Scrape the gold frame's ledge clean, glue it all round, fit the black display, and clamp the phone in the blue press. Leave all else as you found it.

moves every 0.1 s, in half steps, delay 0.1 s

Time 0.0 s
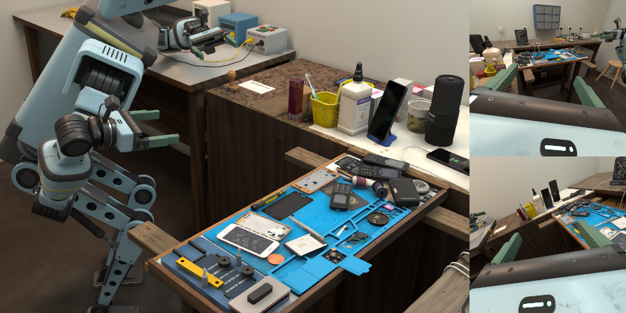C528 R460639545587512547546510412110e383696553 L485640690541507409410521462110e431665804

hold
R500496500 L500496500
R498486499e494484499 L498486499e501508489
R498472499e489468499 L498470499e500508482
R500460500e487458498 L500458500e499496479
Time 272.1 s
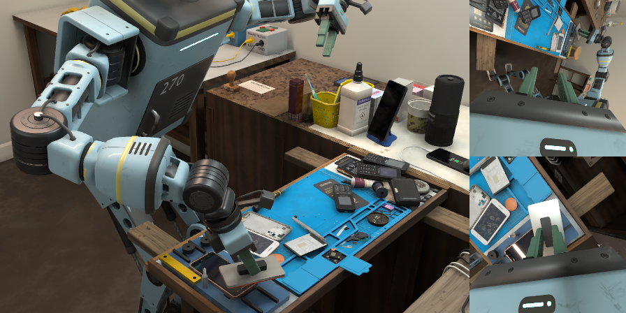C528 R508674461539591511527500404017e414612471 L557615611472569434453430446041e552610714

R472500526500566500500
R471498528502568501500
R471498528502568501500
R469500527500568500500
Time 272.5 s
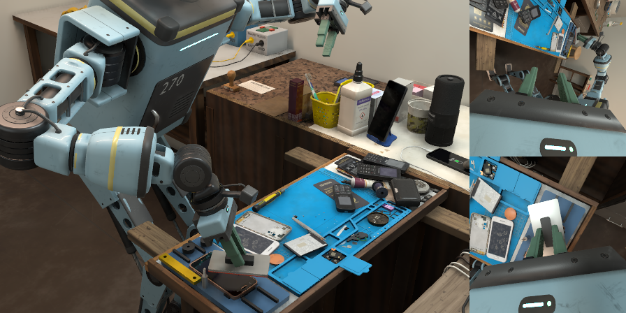C528 R502674466540591492481500402017e405610472 L557615611472569434453430446041e552610714

R469502527500568500500
R472506524500560500500
R476516522502550501500
R484536514502534501500e514508498
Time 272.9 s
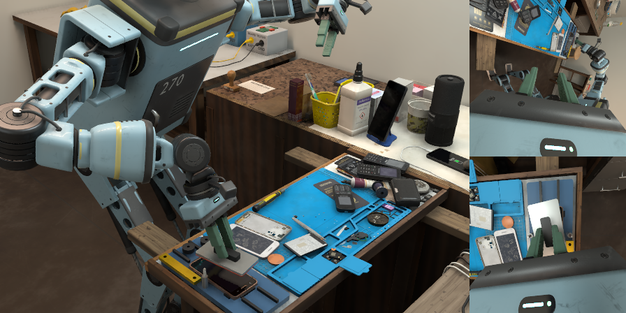C528 R496675472533591475439500421017e403611473 L557615611472569434453430446041e552610714

R491554509500520500500
R496550503
R497538501500504500510
R499518502
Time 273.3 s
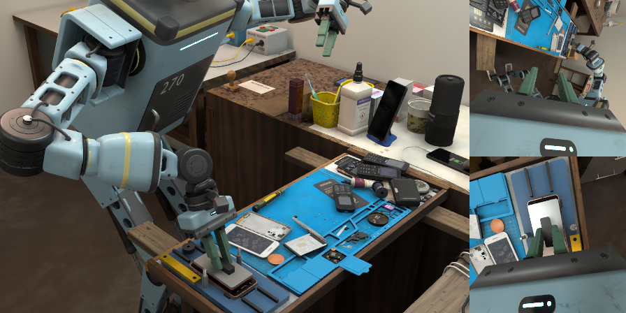C528 R495685473529591471429500429017e406613473 L557615611472569434453430446041e552610714

hold
hold
R498500499
R498484499
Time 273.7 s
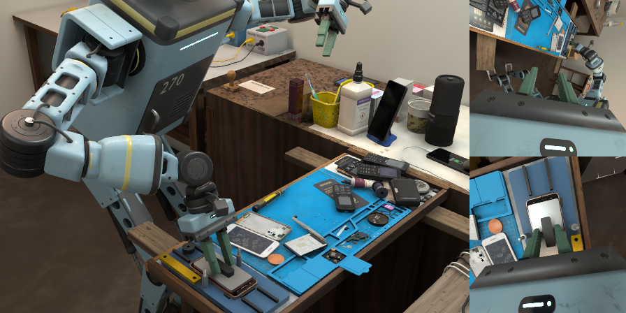C528 R495686474529591471429500430027e407614473 L557615611472569434453430446041e552610714

R496466500
R479452507
R455454514
R427470522
